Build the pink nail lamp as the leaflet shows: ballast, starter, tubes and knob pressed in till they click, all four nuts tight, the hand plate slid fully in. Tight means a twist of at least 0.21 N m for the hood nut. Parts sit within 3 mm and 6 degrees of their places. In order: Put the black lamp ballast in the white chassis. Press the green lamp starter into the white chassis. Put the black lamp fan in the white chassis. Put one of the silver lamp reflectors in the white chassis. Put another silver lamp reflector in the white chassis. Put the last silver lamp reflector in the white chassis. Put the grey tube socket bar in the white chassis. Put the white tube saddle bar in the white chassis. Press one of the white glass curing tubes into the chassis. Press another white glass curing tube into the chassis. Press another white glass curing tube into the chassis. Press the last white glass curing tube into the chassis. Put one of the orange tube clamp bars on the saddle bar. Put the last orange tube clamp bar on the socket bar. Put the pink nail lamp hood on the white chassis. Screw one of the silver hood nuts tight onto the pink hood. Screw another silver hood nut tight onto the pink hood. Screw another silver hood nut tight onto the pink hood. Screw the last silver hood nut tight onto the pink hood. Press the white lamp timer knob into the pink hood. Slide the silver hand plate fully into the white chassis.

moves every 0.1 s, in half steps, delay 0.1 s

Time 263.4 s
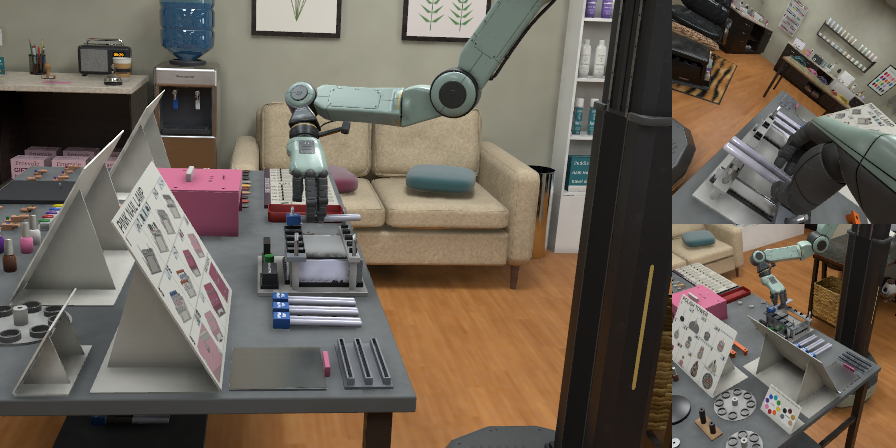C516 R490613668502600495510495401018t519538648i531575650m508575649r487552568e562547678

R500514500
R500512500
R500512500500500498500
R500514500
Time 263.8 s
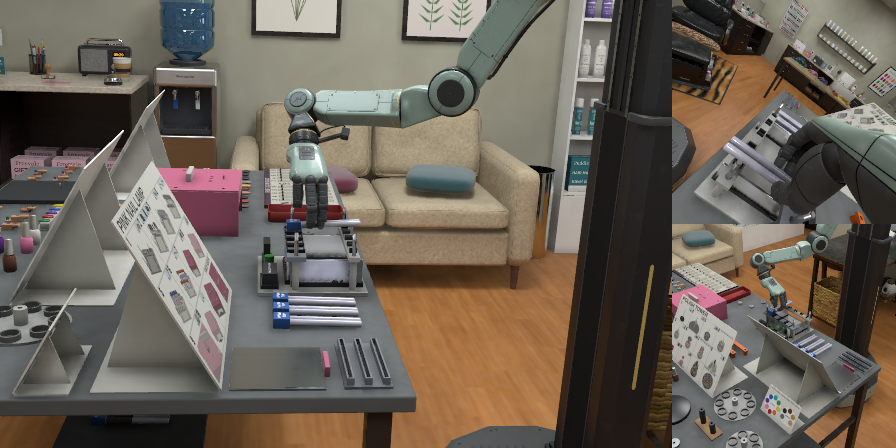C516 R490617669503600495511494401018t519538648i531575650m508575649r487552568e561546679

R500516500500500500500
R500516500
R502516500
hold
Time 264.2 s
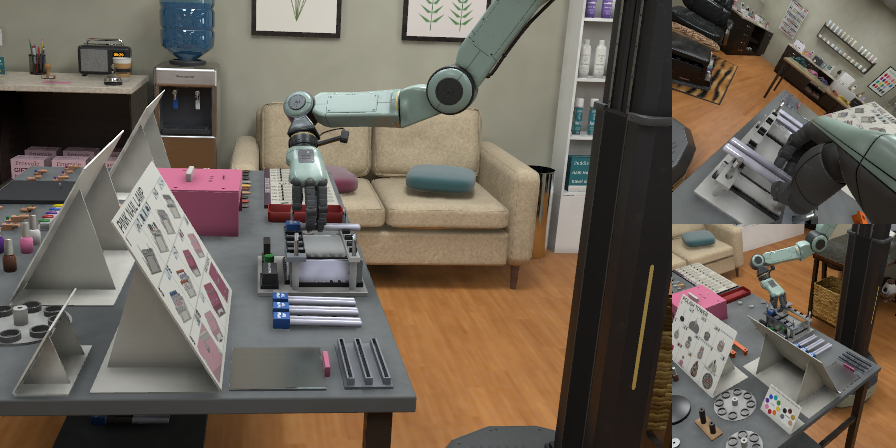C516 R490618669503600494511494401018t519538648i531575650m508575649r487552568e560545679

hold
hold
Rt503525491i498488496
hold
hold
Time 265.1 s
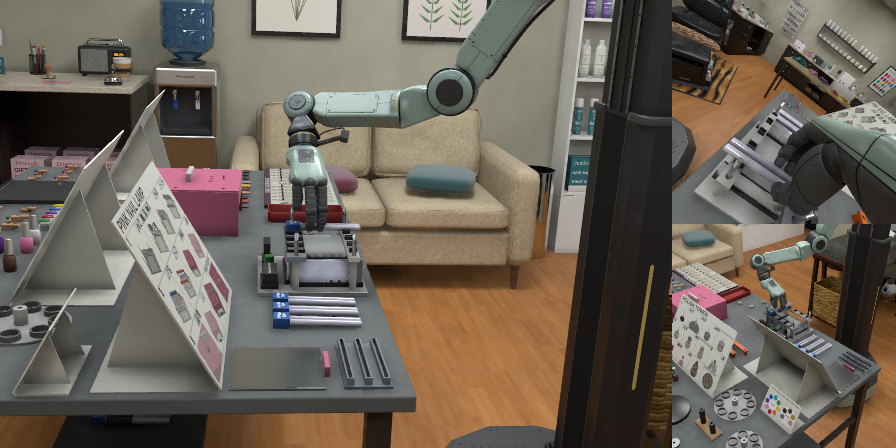C516 R490618669503600495511494401020t519536648i531576650m508576650r487552568e561546679

hold
Rt500501500
R500502500t500499500i500501500m500501500
hold
R500498500
R500486500t501499500
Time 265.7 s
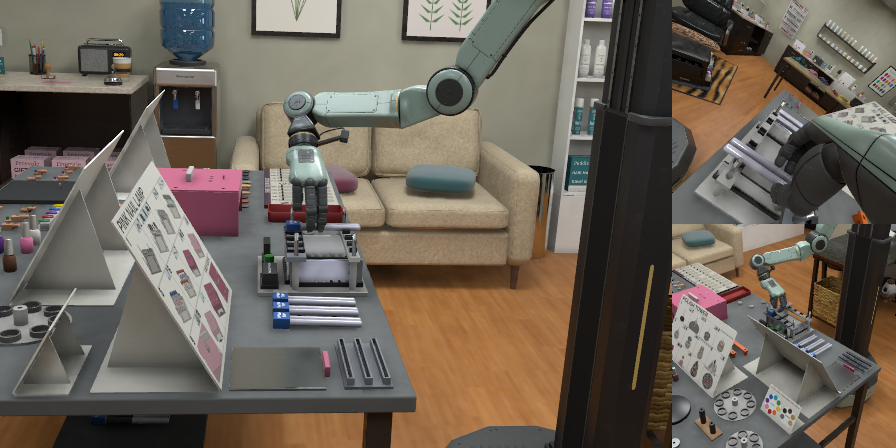C516 R490618669503600495511494401023t519535648i531578650m508578650r487552568e561546679

R500474498t501500500
R505468486r500498505
R511468467t500499500i500501500m500501500r500499506
R520482440500500502500r500499506
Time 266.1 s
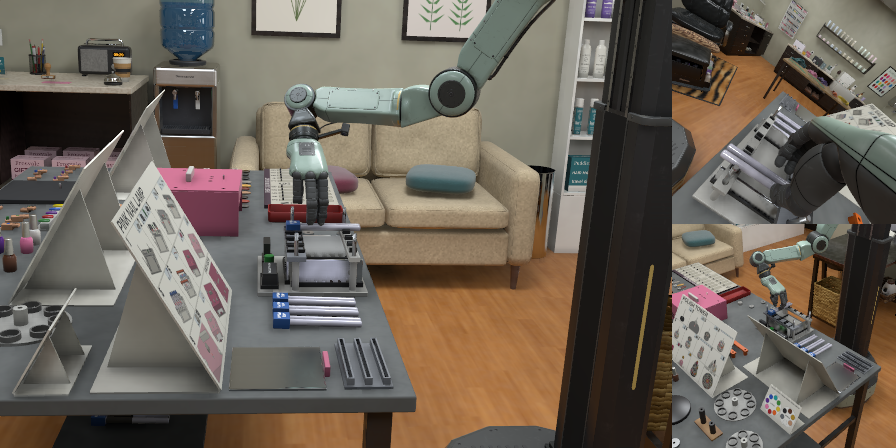C516 R490613668503600495511494401024t519535648i531578650m508578650r487552569e562547678

R524500416t500499501i500501500r500499506
R525510404502500502500r500498505
R524514400502500502500r500498504
R518516397500500504500
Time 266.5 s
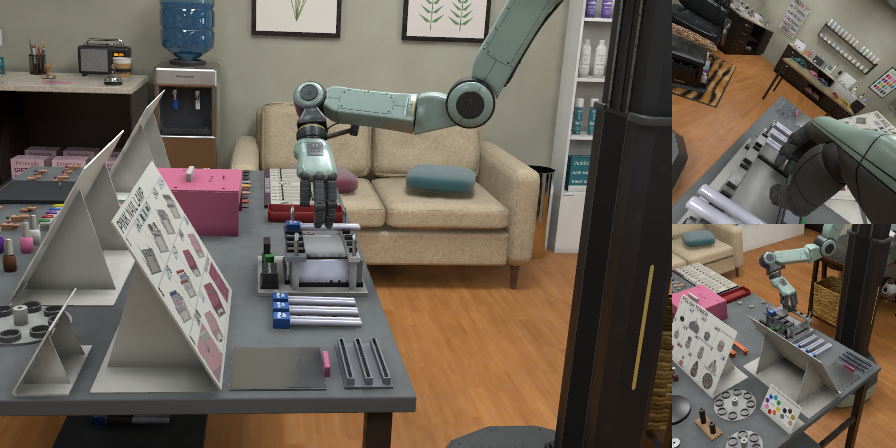C516 R495612651501600496511496401026t519533649i531579650m508579650r487549577e570551671

R510514398500500504500r500500501
R504514398500500504500r500500501
R500514398500502504500
R494516397500502504500
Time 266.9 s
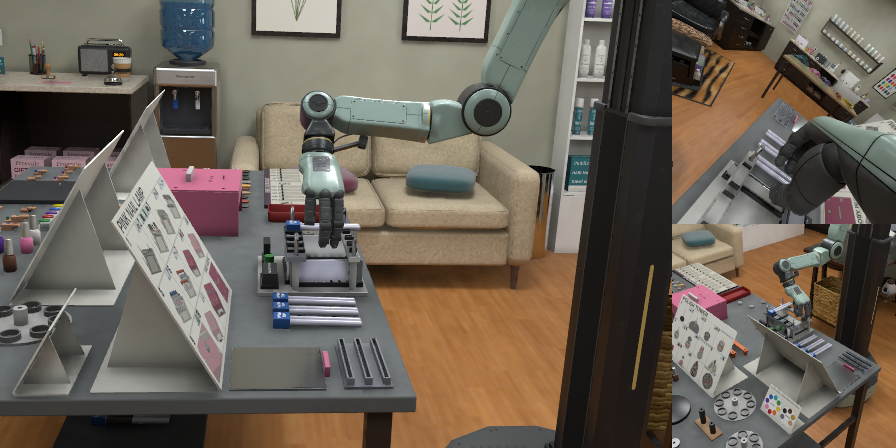C516 R497615625499600498511498401026t519533649i531579650m508579650r487548579e575553662

R486514398500500504500
R480512400500500504500
R475516403500500504500
R474526413500500504500
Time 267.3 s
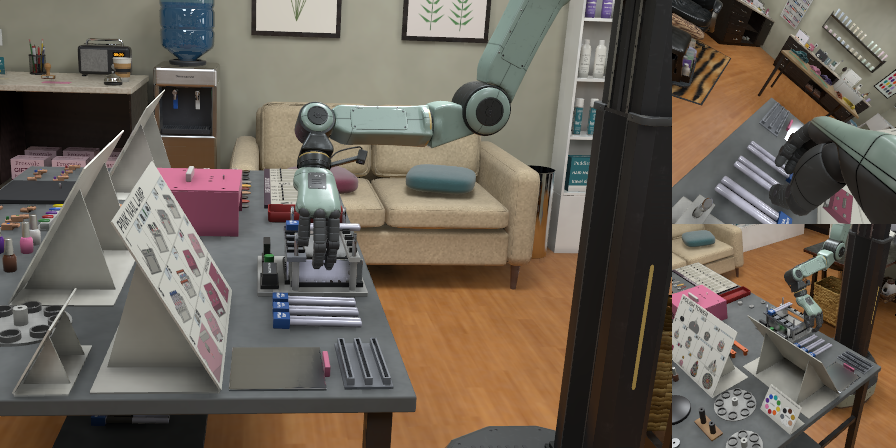C516 R495618605497600499510499401026t519534649i531579650m508579650r487548580e571551656

R477538427
R484546452
R492546475
R497534490
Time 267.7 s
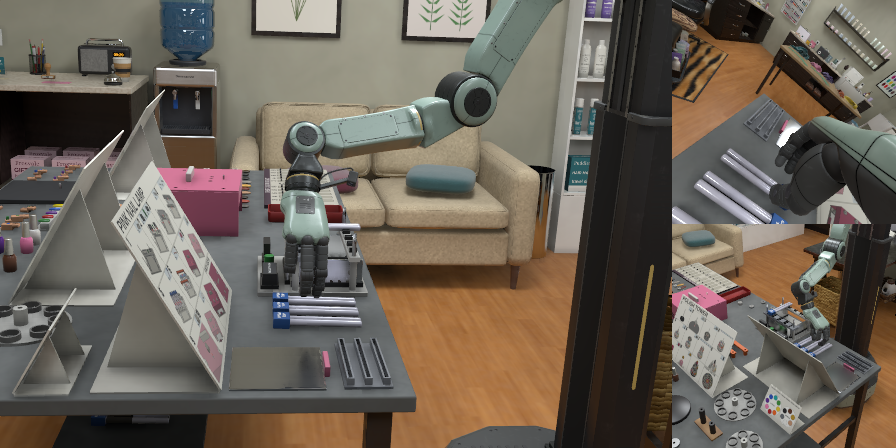C516 R490626589496600500510500401026t519534649i531579650m508579650r487548580e562546648

R498522498500502502500
hold
R500502502500500502500
hold
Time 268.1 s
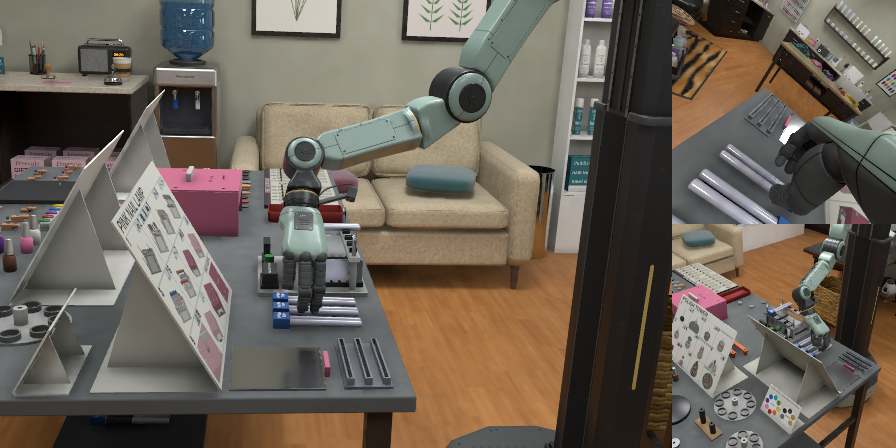C516 R490632588495600500510500400026t519534649i531579650m508579650r487548580e560544646

hold
hold
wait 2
R500510498
R500520498500498500500
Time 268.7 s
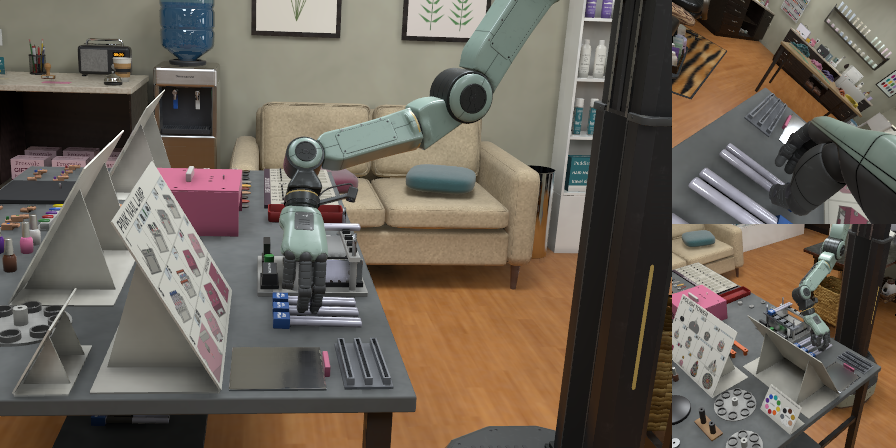C516 R490632588495600499510500400026t519534649i531579650m508579650r487548580e560545646

R498526500
R498530500
R500524500
R500514500
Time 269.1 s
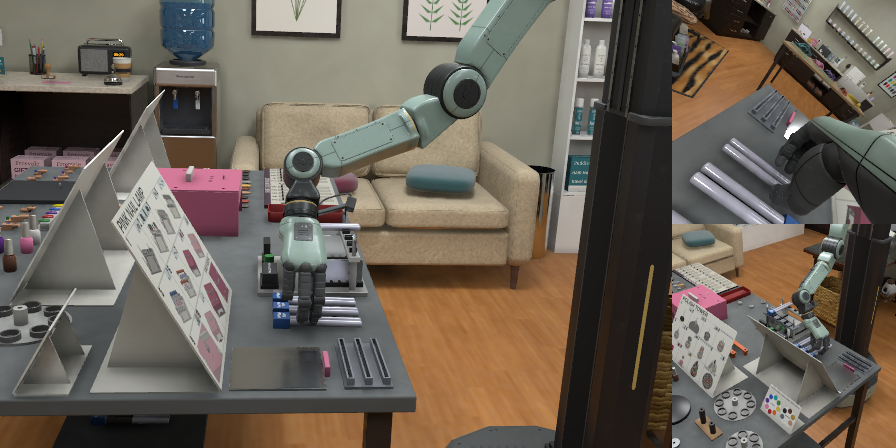C516 R489637588495600500511500401026t519534649i531579650m508579650r487548580e556542645

hold
R500502500
Rt500503500i500498500m500498500
R500500500t500506500i500495500m500495500
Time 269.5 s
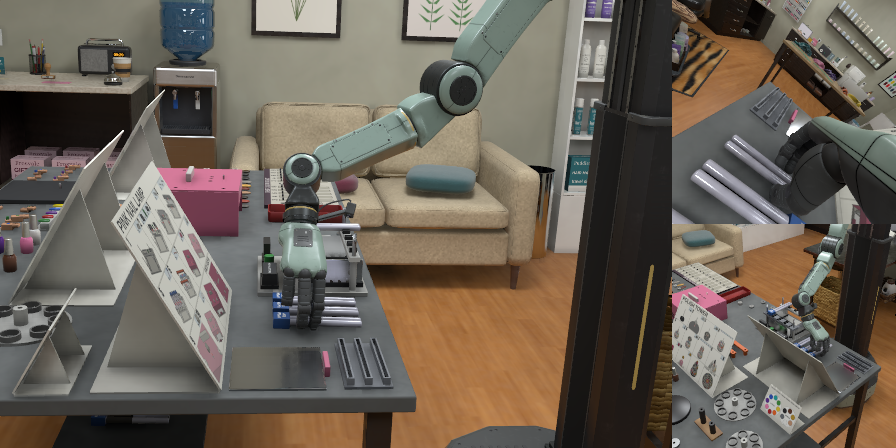C516 R490639588495600499511500401026t519534649i531579650m508579650r487548580e555541644

hold
Rt500502500i500499500m500499500
Rt501512496i499495498m500496498r500500498
Rt502523492i498490496m499491495r500500496
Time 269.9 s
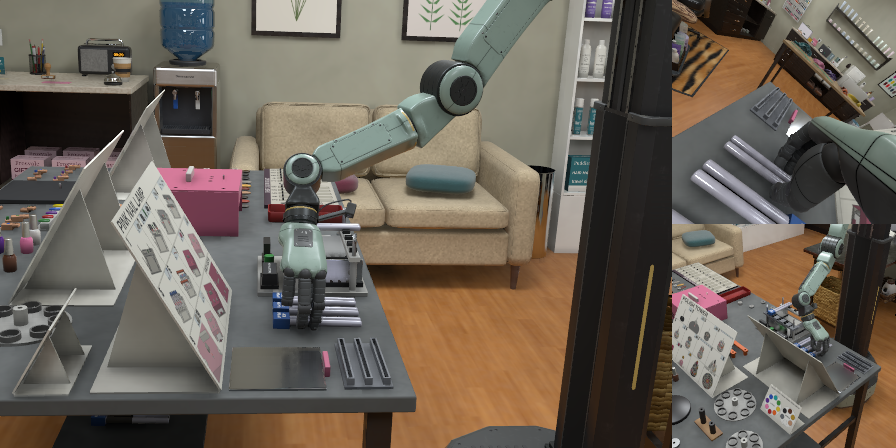C516 R490639588495600499511500401022t519535650i531577650m508577650r487548580e555541644

Rt503529489i498486495m499487494
Rr500500496
Rr500500497
Rm499487495r500500497
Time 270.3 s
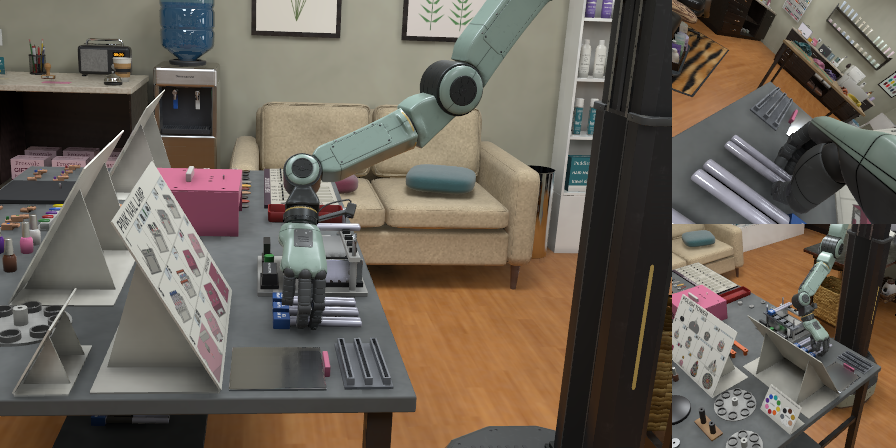C516 R490639588495600499511500401019t519538648i531576650m508576649r487548575e555541644

Rr500501497
R500496500
R500486500r500501497
R500470500
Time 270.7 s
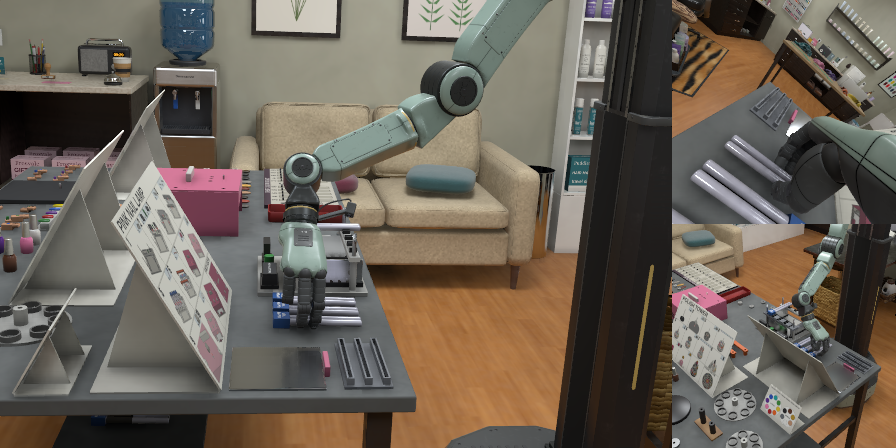C516 R489639588494600499511500401019t519538648i531576650m508576650r487549571e555541644

R502450500r500501497
R502434500
R500422504
R499412508r500501499
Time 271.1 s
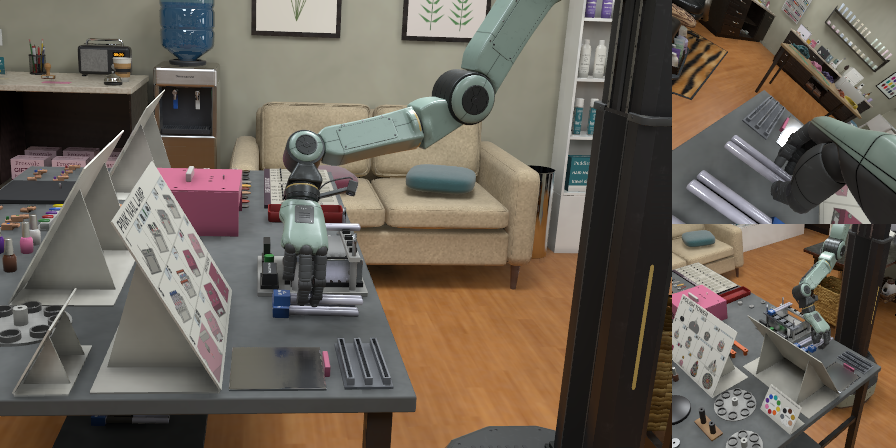C516 R490626588494600499511500401019t519538648i531576650m508576650r487550568e561545647

R500412520
R502422542
R502440564
R502462587
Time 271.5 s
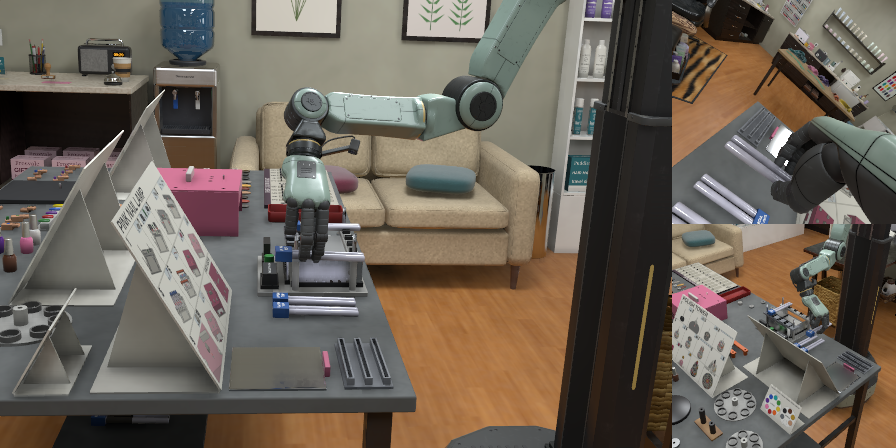C516 R490608595494600499511500401019t519538648i531576650m508576650r487551567e566549650

R500478600
R500488604
R500494604
R502500605
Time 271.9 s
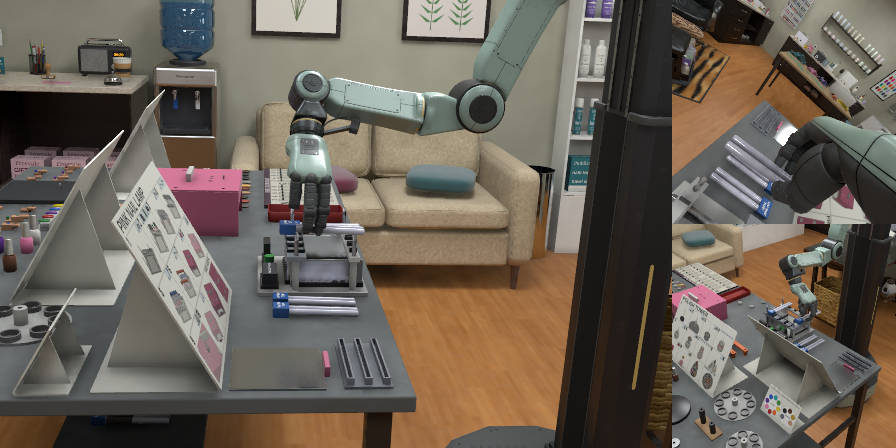C516 R490603617494600499510499401019t519538648i531576650m508576650r487551567e570551658

R504506605
R502510605
R500516600
R501520595
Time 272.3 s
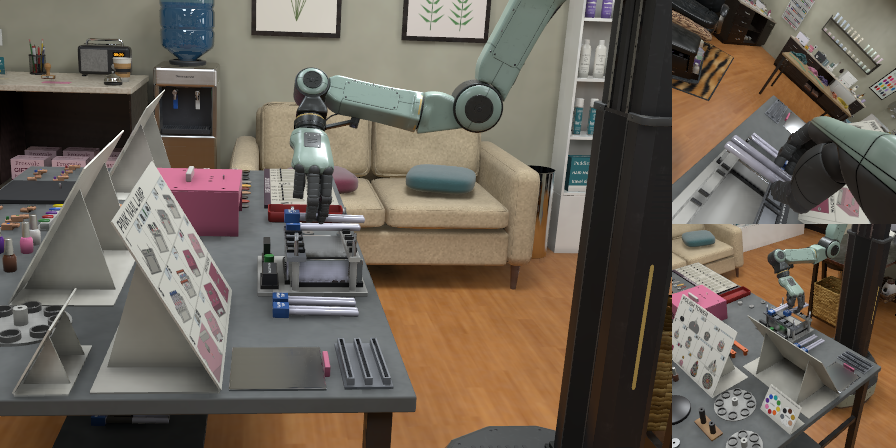C516 R491605640494600499510499401019t519538648i531576650m508576650r487551567e571552666

R500526580
R500530558
R501530536
R500526518
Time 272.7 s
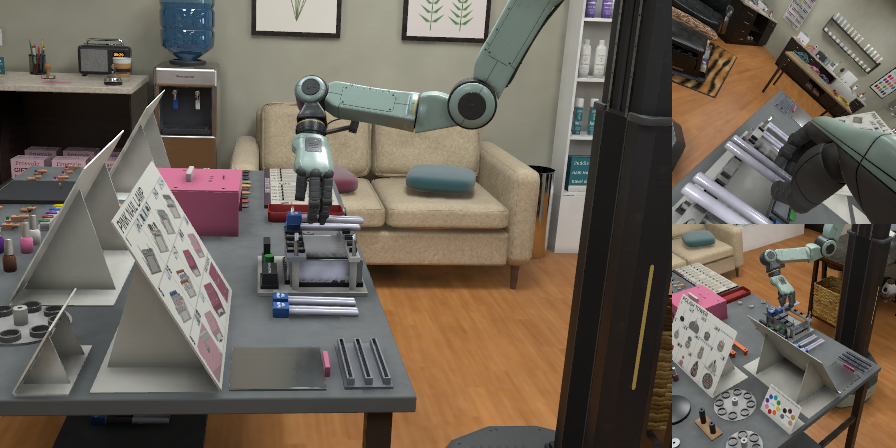C516 R491610656495600499511499401019t519538648i531576650m508576650r487551567e570551671

R499516506
R500506502
hold
hold
hold
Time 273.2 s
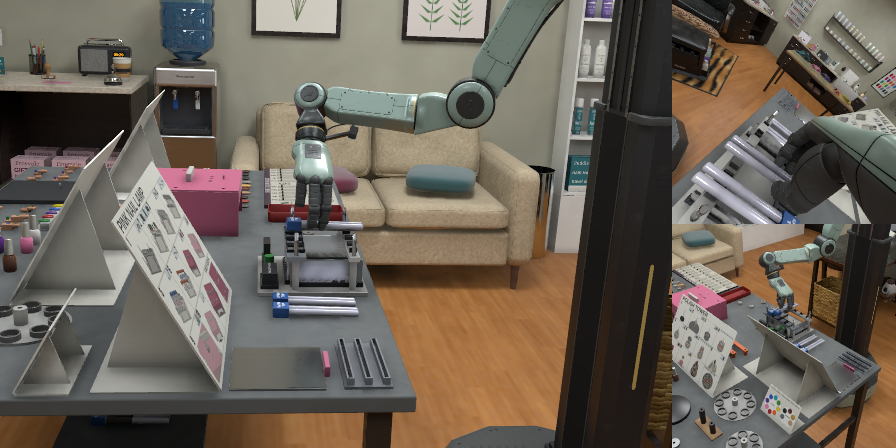C516 R491613657494600499511500401019t519538648i531576650m508576650r487551567e570551672

hold
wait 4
R500508500498502496500
R500516500499502494500
R500514500498500496500
